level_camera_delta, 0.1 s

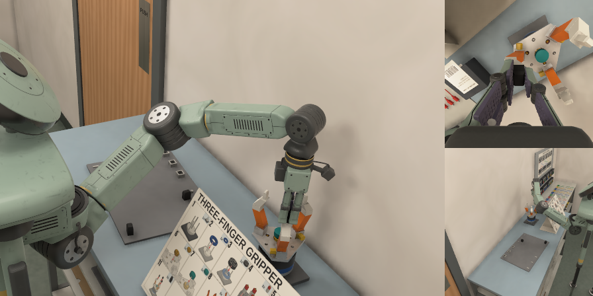R 224 770 988, 0 100 1, 4 -1 100, 15. Base. Camera 1014, 5 52 85, 100 -9 0

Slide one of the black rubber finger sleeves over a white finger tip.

R500503500500500500492 B500500500
